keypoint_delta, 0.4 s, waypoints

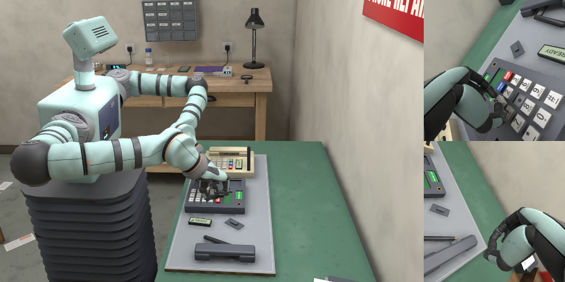R -8 543 785, 0 100 0, 94 0 34, 0, tips 15 33 90, 16 42 91, 6 37 57. L -35 687 1077, -1 100 -1, -93 0 38, 5, tips 14 -26 90, 15 -49 91, 5 -37 53. Base. Camera 756, -1 43 90, 100 3 0

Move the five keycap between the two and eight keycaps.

R500500500t500502499i501498499m500500500 L488510481506500492500500508t501493497i501506497m500500500 B500500500
